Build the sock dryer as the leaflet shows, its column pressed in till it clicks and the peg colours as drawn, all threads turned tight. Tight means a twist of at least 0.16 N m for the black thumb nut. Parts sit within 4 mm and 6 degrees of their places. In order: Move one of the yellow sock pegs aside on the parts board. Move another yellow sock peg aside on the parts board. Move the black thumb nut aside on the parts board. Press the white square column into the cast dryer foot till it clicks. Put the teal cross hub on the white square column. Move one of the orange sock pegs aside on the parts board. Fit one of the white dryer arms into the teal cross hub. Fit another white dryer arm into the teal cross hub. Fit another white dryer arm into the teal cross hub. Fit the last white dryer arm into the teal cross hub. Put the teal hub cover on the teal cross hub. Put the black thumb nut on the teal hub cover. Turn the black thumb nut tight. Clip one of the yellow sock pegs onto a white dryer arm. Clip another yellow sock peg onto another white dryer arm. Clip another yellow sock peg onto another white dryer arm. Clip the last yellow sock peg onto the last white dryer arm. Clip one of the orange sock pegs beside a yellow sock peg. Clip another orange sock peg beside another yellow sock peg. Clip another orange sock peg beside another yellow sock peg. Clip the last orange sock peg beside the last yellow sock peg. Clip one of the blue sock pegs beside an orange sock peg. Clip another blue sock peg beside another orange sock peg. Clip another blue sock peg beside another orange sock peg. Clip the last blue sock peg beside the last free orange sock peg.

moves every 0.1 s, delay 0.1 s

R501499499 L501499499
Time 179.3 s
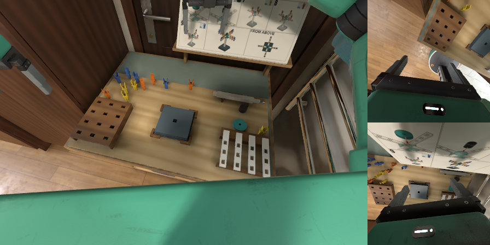C557 R519573387500600500600500507110e594534335 L404572318500600500600500507110e351506242 E496558

Le499503504
Le495511505
Le493516507
L500502499501499500460e492517505
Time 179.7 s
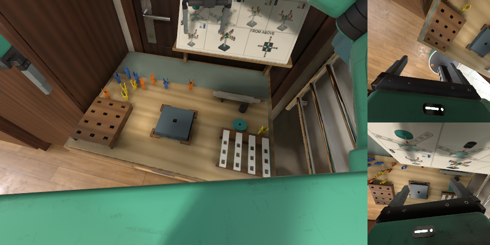C557 R519573387500600500600500507110e594534335 L404572318500600500600500507110e350509242 E496558

L498508499502497498460e492518500
L495517499504494495460e489527493
L489531500507489492460e483547484
L485541501508486489461e480571479
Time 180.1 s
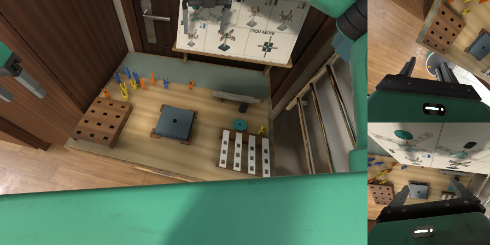C557 R519573387500600500600500507110e594534335 L402578318505600505599495513058e345519241 E496558

L484544502509485488500
L486544502508486488500
L487544501508486487500e506606473
L486543500507485487500
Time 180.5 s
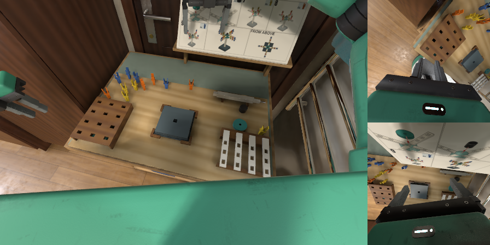C557 R519573387500600500600500507110e594534335 L396597320521596519591474532030e340557231 E496558

L486544498506485486500
L492546493506485483500
L498547485506484481500
L507545474505483480500
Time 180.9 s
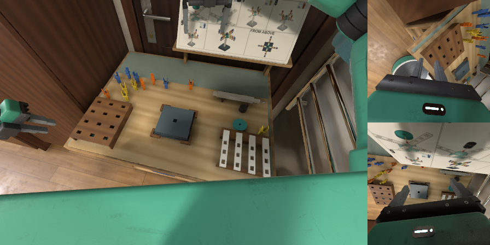C557 R519573387500600500600500507110e594534335 L391617318537586535572450547030e350596215 E496558

L516541466505484480500
L521539461504485479500
L522539460503486478500
L522539461502488477500
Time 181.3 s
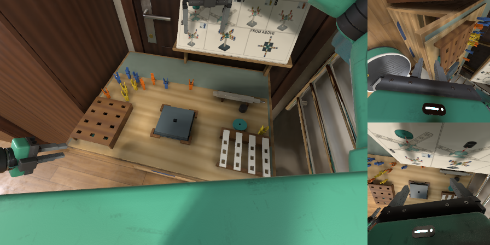C557 R519573387500600500600500507110e594534335 L397635304552569550541429557030e377619190 E496558

L520538461502489476500
L519534463501490478500
L516529468501492481500
L512520478500495486500
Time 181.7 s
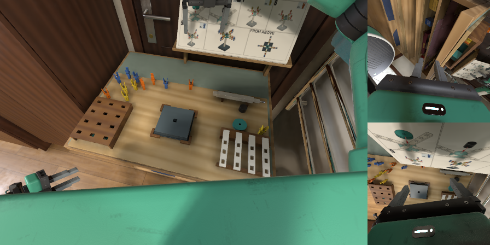C557 R519573387500600500600500507110e594534335 L405651288563549561505419559030e407624171 E496558

L507512487500498492500
L503505494
L501501498500500499500
hold
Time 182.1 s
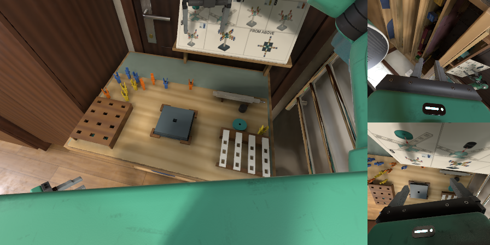C557 R519573387500600500600500507110e594534335 L408656283565541563495419558030e416624167 E496558

hold
hold
hold
L501499499
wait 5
R501498499 L500497499
R501495499e500496500 L500494499e500496501
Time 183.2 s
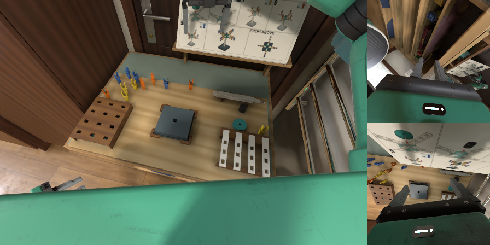C557 R519573387500600500600500507110e594534335 L408656283565541563495419558030e416624167 E496558

R501490499e500491500 L501490499e500491501
R501486498e500486500 L501486499e500486501
R501482498e500483500 L501482499e499482501
R500477499e499479500 L500477499e499480501
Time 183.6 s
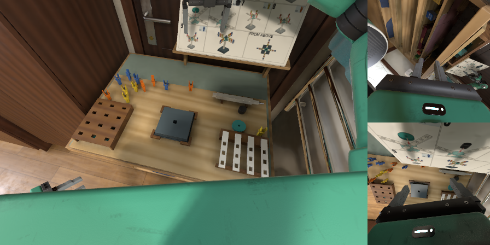C557 R519573387500600500600500507110e594534335 L408656283565541563495419558030e416624167 E496558

R500473499e498477500 L500473499e498479500
R501474499e498479500 L501475499e498480500
R501479499e499481500 L501479500e499481501
R503480499e500481500 L501480499e500481502
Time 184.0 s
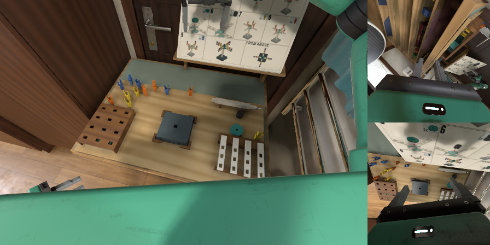C557 R519571387500600500600500507110e594533335 L408654283565541563494419559030e416624166 E496558

R502480498e499481501 L501479499e500480501
R501478499e499480500 L501478499e499479501
R501478499e499479500 L501477499e499479501
R501479499e499479500 L501479499e499480501
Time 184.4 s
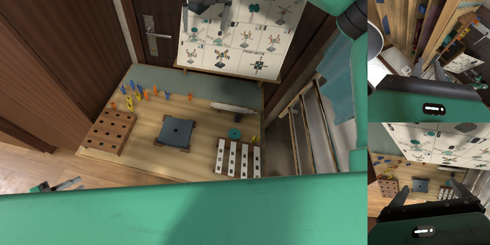C557 R519572387500600500600500507110e594534335 L408654283565541563495419558030e416624166 E496558

R500480499e499481500 L500480499e499481501
R500480499e499482501 L500481499e499481501
R501478499e499480500 L501479500e499480501
R501478498e500480500 L501479500e500480501
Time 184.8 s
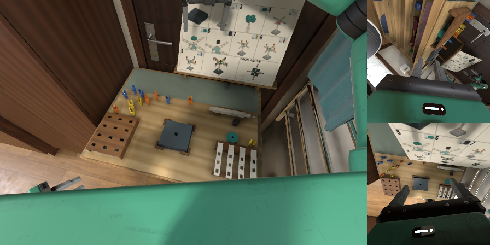C557 R519572387500600500600500507110e593534335 L408654283565541563495419558030e416624166 E496558

R501478498e500479500 L501477499e500480501
R501480499e499480500 L500479499e500480501
R501479499e499480500 L500479499e499480501
R500478499e499480500 L501479499e499480501
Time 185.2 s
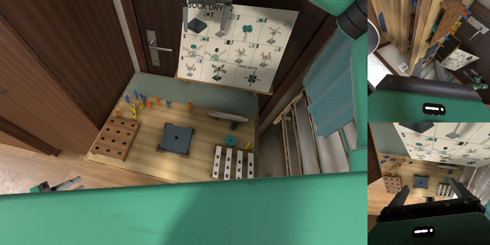C557 R519572387500600500600500507110e594534335 L408654283565541563495419558030e416624166 E496558

R500478499e499480500 L501478499e499480501
R501479498e499480500 L501479499e499480501
R501479498e500481500 L500479499e499480501
R501479499e499480500 L500479499e499480501
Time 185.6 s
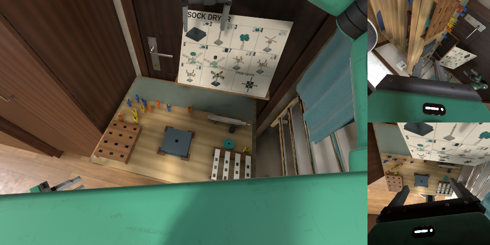C557 R519572387500600500600500507110e594533335 L408654283565541563495419558030e416624166 E496558

R501479499e499480500 L501479499e499480501
R501479499e499480500 L501479499e500480501
R501479499e500480500 L501479499e500480501
R501482498e500482501 L501482499e500481502
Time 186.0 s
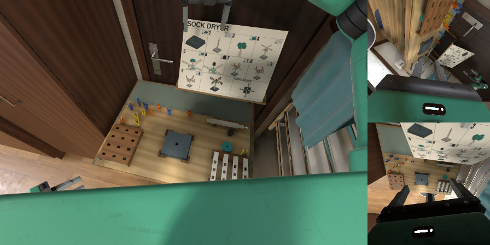C557 R519572387500600500600500507110e594534335 L408654283565541563495419558030e416624166 E496558

R501487498e500485501 L501487499e500484502
R501491499e500491501 L500492499e500490502
L500496499
hold
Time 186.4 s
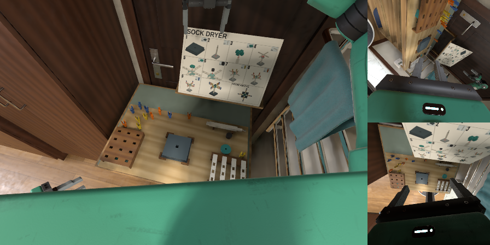C557 R519574387500600500600500507110e594535335 L408656283565541563495419558030e416624167 E496558

hold
hold
L501505494498500501500
L500513488495499503500
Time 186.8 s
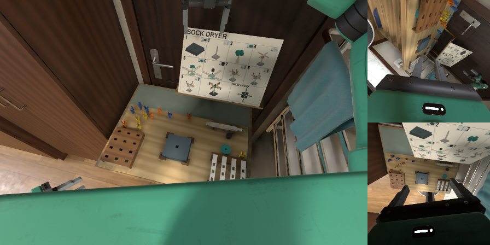C557 R519574387500600500600500507110e594535335 L408656283565541563495419559030e416624166 E496558

L499526478490498505500
L499537468486497508500
L498545461483496510500
L498550457481495511500e512485484
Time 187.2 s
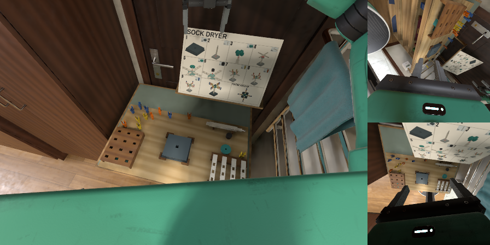C557 R519573387500600500600500507110e594535335 L407670272559557557499430571030e418620162 E496558

L497551455481495511500e514488487
L497551455481494512500e514490489
L497551455481494513500e516493491
L496551455481494513500e518498495
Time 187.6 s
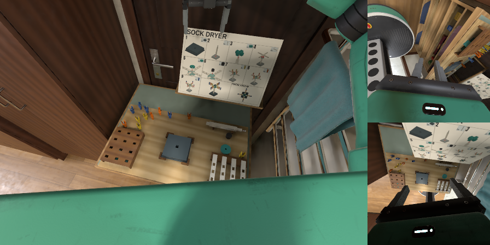C557 R519574387500600500600500507110e594535335 L406692254543580542502453588030e424614156 E496558

L496549455482493513500e521501498
L496550454483493513500e525504501
L496549455483493514500e528508504
L495548456484492514500e529511508
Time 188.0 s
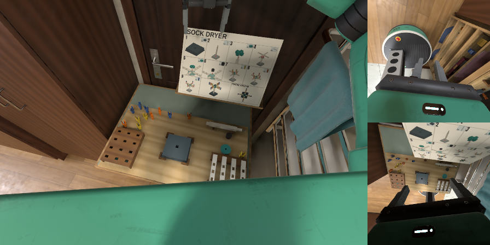C557 R519573387500600500600500507110e594535335 L404714234524595522500477597030e433614154 E496558

L496545458485493514500e529513510
L497539463487494512500e527513512
L498528473490495509500e520511511
L498516484494497506500
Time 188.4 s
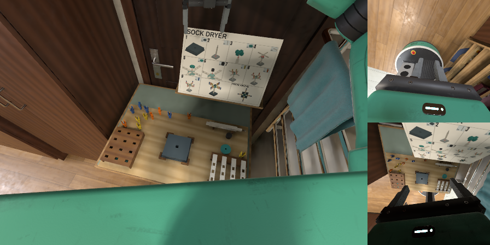C557 R519573387500600500600500507110e594535335 L402732218505600504492497600030e444619158 E496558

L499508492497498504500
hold
L500499500500500500500
hold
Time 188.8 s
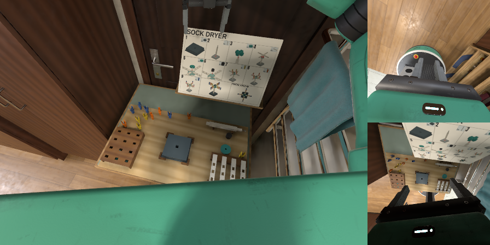C557 R519574387500600500600500507110e594535335 L402736215500600500490500600030e448621160 E496558

hold
L500500499
B501506497
B502515493
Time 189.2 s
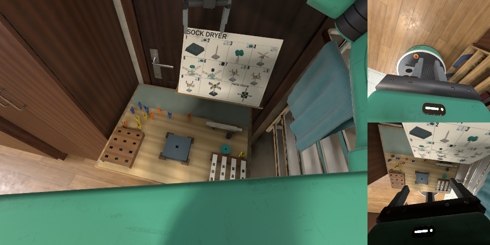C557 R519573387500600500600500507110e594535335 L402735215500600500491500600030e448621160 E496558

B503526487
B504536482
B506546478
B507554474
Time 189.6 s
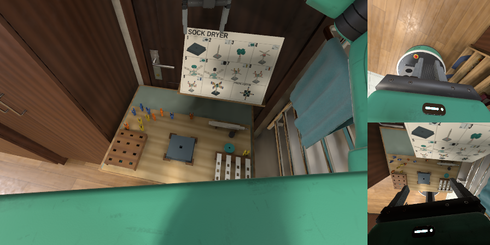C557 R518574388499600500600501507110e593535336 L401735215500600500491500600030e449621160 E496558

B508559471
B508563469
B509566467
B509567467
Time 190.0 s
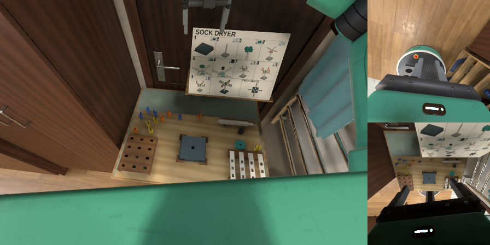C557 R519574388500600500600500507110e595535337 L402735215500600500491500600030e452621159 E496558

B509566468
B509563469
B508558471
B507553474
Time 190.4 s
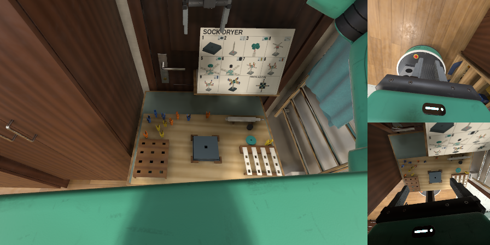C557 R519573388500600500600500507110e596535337 L402736215500600500491500600030e452621160 E496558

B505544478
B504535483
B503525488
B502514493
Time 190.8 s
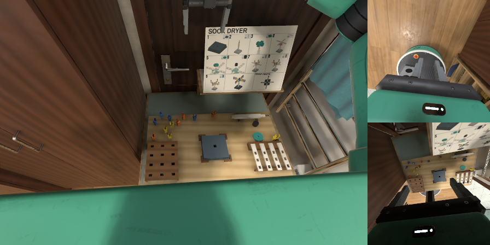C557 R520573387500600500600500507110e596535336 L403736215501600500491500600030e451621160 E496558

hold
hold
hold
hold
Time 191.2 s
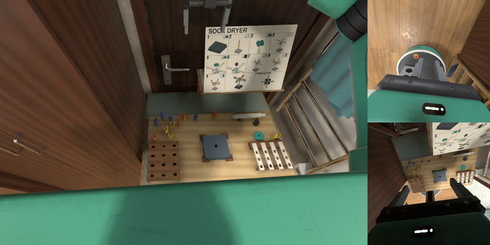C557 R519574387500600500600500507110e594535335 L402735215500600500490500600030e447621160 E496558

hold
hold
hold
hold
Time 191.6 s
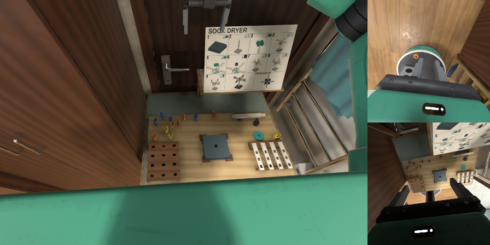C557 R519573387500600500600500507110e594535335 L402736215500600500491500600030e448621160 E496558

R495504490496504504500
R486511481490508508500
R475519469482514514500
R466523460476519519500
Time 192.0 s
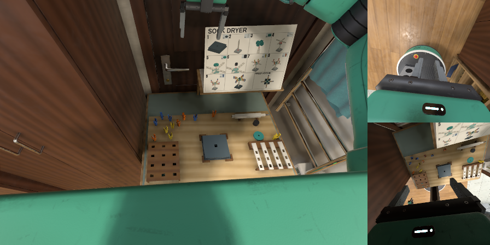C557 R515577382491599491600509498110e594537336 L402735215500600500491500600030e447621160 E496558

R464520457472521520500
R465510460471522519500
R465502463469523519500
R467496468468522518500e511535494
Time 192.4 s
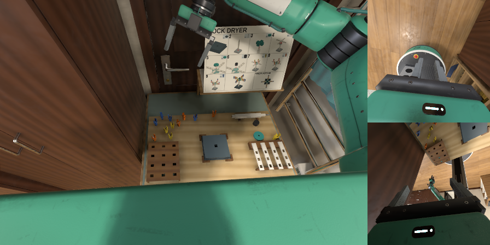C557 R499584365457582462588527460110e597554336 L402735215500600500491500600030e447621160 E496558

R471490474467522516500
R475484482466521514500
R479480489465520513500
R482478494465520513500
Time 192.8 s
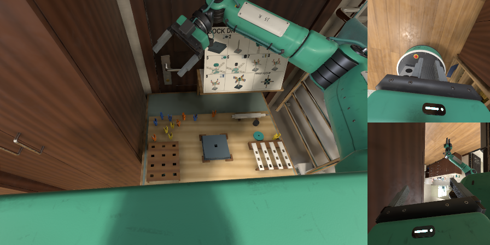C557 R487580356427546449563515424110e602568333 L402736215500600500491500600030e447621160 E496558

R486477500465520512500
R491478506464519512500
R496480513463517511500e510526487
R500482520462516511500
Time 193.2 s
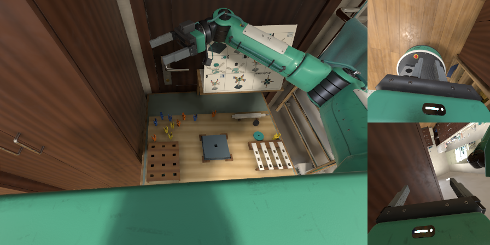C557 R482571358409506459539479411110e605581329 L402736215500600500491500600030e447621160 E496558

R503483524462516511500
R505486525463516510500
R510492528462515510500
R515500532462515510500
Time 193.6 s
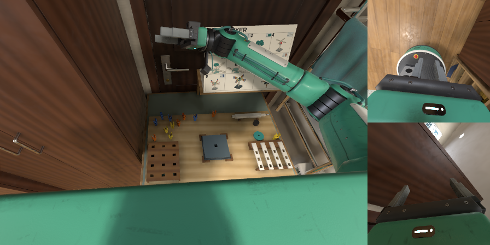C557 R483564368404476486526437427110e609591323 L402735215500600500491500600030e447621160 E496558

R519507535462514511500
R521510536462514511500
R522513535462514511500
R524517534462514510500
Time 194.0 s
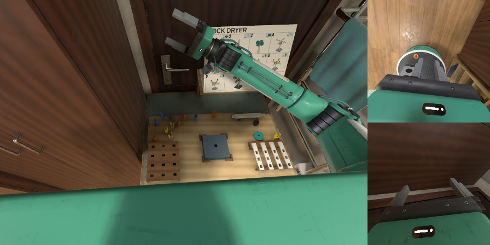C557 R491567382409464519526412461110e612602315 L402735215500600500491500600030e447621160 E496558

R526527529463514511500
R529536525463514511500
R532544522462515511500
R533546521462515510500
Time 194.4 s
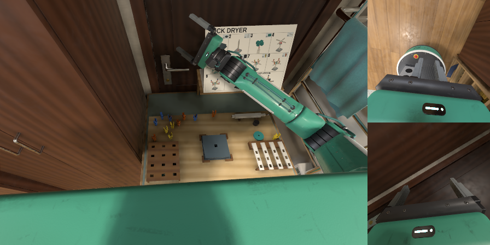C557 R502579395422472555538408507110e613613306 L402735215500600500491500600030e447621160 E496558

R533549518463515510500
R532550513463515510500e486529475
R534557502463517509500e485531470
R534559489464518507500e487528469
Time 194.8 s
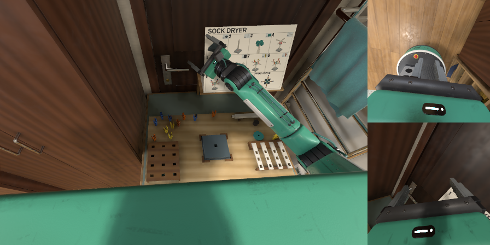C557 R518603403441505581559434547110e610625295 L402735215500600500491500600030e447621160 E496558

R535562481463519506500e490524471
R536564477463519506500e492518475
R536564475463519505500e495513480
R535561470463519504500
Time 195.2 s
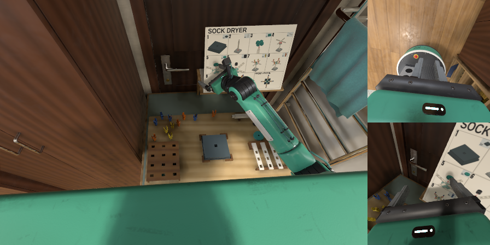C557 R534630395462545581578470554110e607634282 L402735215500600500491500600030e447621161 E496558

R534555458464519501500
R534546447465519498500
R535541438465519496500
R534538433465518494500
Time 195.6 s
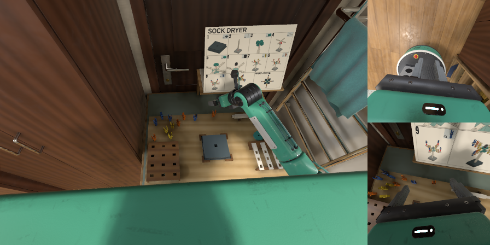C557 R547650379478578559591494541110e607638274 L402735215500600500491500600030e447621160 E496558

R534535432465518493500
R531532435466517494500
R525525448473514495500
R516516465482509496500e506498493
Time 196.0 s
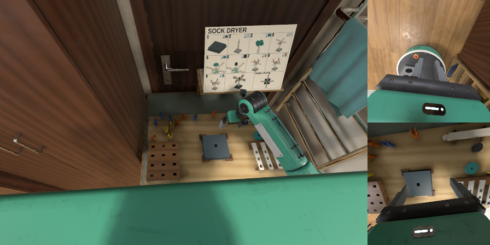C557 R562667348497599512599502513110e609639267 L402735215500600500491500600030e447621161 E496558

R508508482491505498500e507496499
hold
R500500499499500500500
R499499500
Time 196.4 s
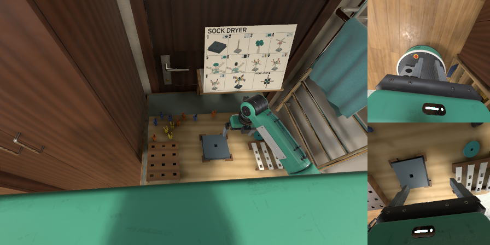C557 R566670342500600500600500506110e612638265 L402735215500600500491500600030e447621161 E496558

E498500
E482499
E456498
E432497
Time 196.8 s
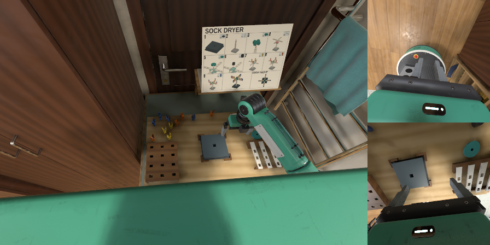C557 R562670344500600500599500510110e610638269 L402735212500600500487500599030e450621159 E494558

E426496
E442497
hold
hold
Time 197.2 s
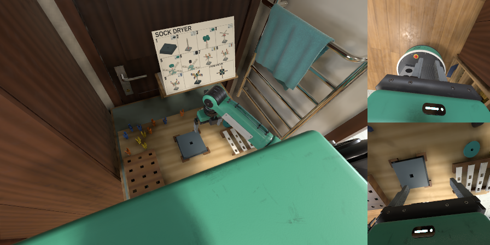C556 R529671356500600500593500537110e596639297 L412736185500600500460500592030e473621147 E478557

hold
hold
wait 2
R492501498500494500460
R481503497500487500460
